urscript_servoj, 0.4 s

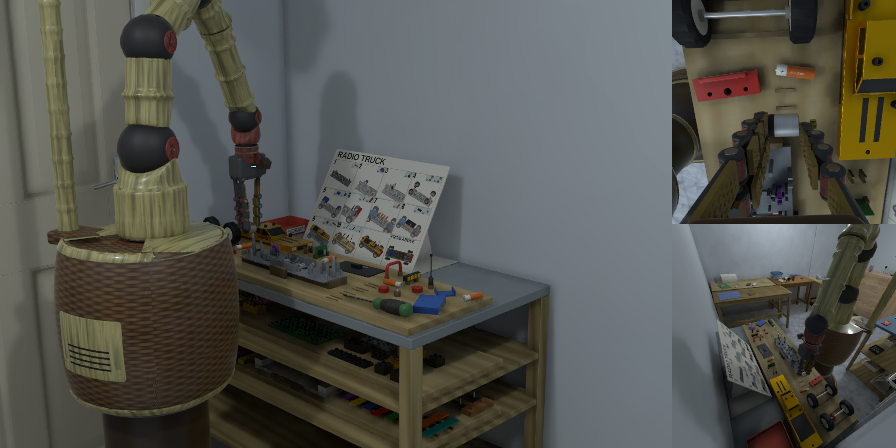R joints -8 7 41 100 -1 30 -63, 508 65 112, 1 -1 -100, 95 -31 1, 30. Torso joints 253. Camera -1469 -1260 697, 85 46 -25, 47 -88 -1
servoj([-0.1366, 0.1233, 0.7235, 1.7471, -0.0122, 0.5300, -1.1060])
rq_move(197)
set_torso([0.253])

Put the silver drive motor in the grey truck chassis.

servoj([-0.0152, -0.0460, 0.7354, 1.9093, -0.0602, 0.4896, -1.1863])
rq_move(255)
